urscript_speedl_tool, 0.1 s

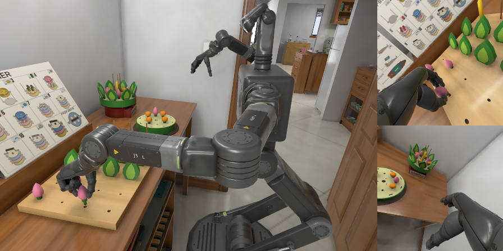R 88 263 1366, 0 100 0, -87 0 49, 96, tips 15 -12 123, 21 106 124, 4 106 125, -13 107 122, -28 104 102. L -275 460 537, 0 100 0, 92 0 -38, 21, tips 16 -29 124, 24 -65 125, 6 -65 125, -9 -40 62, -21 -39 56. Base. Camera 536, 2 40 92, 100 -5 0

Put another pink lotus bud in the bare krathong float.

speedl(in_tool([0.000, 0.000, 0.000, 0.00, 0.00, 0.00]), a=5) # right
rq_move(0) # right
set_thumb([0.000, 0.000, 0.000]) # right
set_index([0.000, 0.000, 0.000]) # right
set_middle([0.000, 0.000, 0.000]) # right
set_ring([0.000, 0.000, 0.000]) # right
set_little([0.000, 0.000, 0.000]) # right
speedl(in_tool([0.140, -0.007, -0.236, 0.01, 0.01, -0.09]), a=5) # left
rq_move(240) # left
set_thumb([0.000, 0.000, 0.000]) # left
set_index([-0.006, 0.010, -0.001]) # left
set_middle([0.000, 0.000, 0.000]) # left
set_ring([0.001, 0.004, -0.015]) # left
set_little([-0.005, 0.000, -0.015]) # left
set_base([0.000, 0.000, 0.00])
